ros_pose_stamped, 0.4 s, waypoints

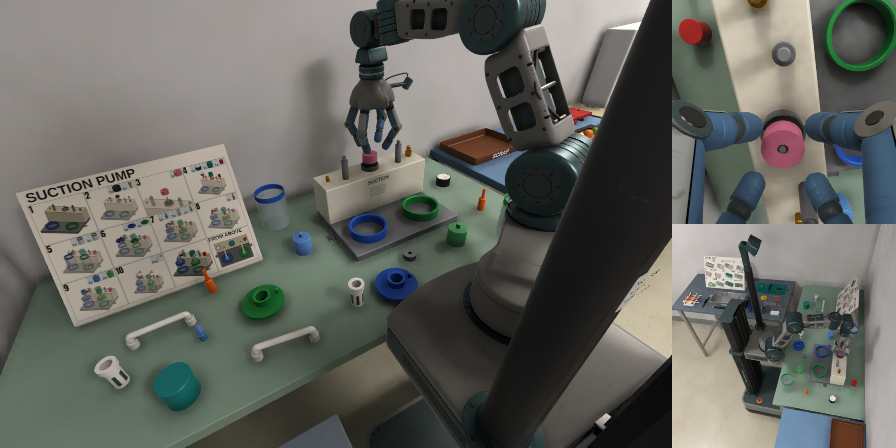R 567 -39 205, 0 0 -100, -59 80 0, 55, tips 0 -36 157, 36 0 157, 0 38 157, -36 0 157. Base. Camera -130 376 534, 75 -30 -59, -43 -90 -9
pose: {position: {x: 0.5674, y: -0.0394, z: 0.2054}, orientation: {x: -0.313, y: 0.950, z: 0.000, w: 0.002}}
gripper: {position: 0.0547}
thumb: {thumb_x: 0.0000, thumb_y: -0.0358, thumb_z: 0.1569}
index: {index_x: 0.0357, index_y: 0.0000, index_z: 0.1572}
middle: {middle_x: 0.0000, middle_y: 0.0379, middle_z: 0.1573}
ring: {ring_x: -0.0360, ring_y: 0.0000, ring_z: 0.1573}
base: {forward: 0.0000, left: 0.0000, turn_left: 0.000}

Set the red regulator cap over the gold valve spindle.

pose: {position: {x: 0.5458, y: -0.0894, z: 0.2455}, orientation: {x: -0.314, y: 0.950, z: 0.001, w: 0.001}}
gripper: {position: 0.0538}
thumb: {thumb_x: 0.0000, thumb_y: -0.0367, thumb_z: 0.1569}
index: {index_x: 0.0365, index_y: 0.0000, index_z: 0.1572}
middle: {middle_x: 0.0000, middle_y: 0.0358, middle_z: 0.1581}
base: {forward: 0.0000, left: 0.0000, turn_left: -0.001}
